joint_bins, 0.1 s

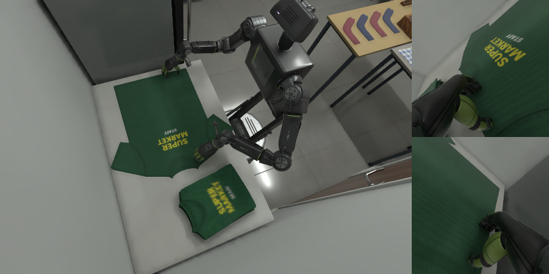R joints 3 29 6 100 30 -67 0, 466 -369 16, 0 0 -100, 100 0 0, 72, tips 15 3 124, 21 90 125, 4 90 125, -12 91 122, -28 92 108. L joints 33 50 -61 109 20 -63 61, 463 220 16, 0 0 -100, -100 0 0, 72, tips 15 -4 125, 21 -90 125, 4 -90 125, -12 -91 122, -28 -92 108. Torso joints 475. Base. Camera 698 572 1261, -21 -33 -92, -93 36 8

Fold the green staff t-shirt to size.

128 128 128 128 128 128 128 191 128 128 128 128 128 128 128 128 128 128 128 128 128 128 128 128 128 128 127 128 129 128 190 128 128 128 128 128 128 128 128 128 128 128 128 128 128 128 128 128 128 128
